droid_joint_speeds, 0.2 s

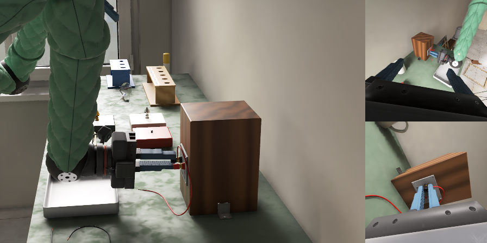R joints 128 13 -145 134 14 -94 -116, 706 -52 90, 100 0 -6, 6 -14 99, 12. L joints 56 64 -15 135 -81 69 -2, 565 236 336, 50 -74 -46, -86 -46 -21, 110. Torso joints 461. Base. Camera 548 -1154 537, 16 94 -31, 99 -16 0

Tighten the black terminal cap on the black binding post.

[0.00, 0.00, 0.00, 0.00, 0.00, 0.00, 0.00, 1.00, 0.00, 0.00, 0.00, 0.00, 0.00, 0.00, 0.00, 0.00, 0.000, 0.000, 0.000, 0.00]
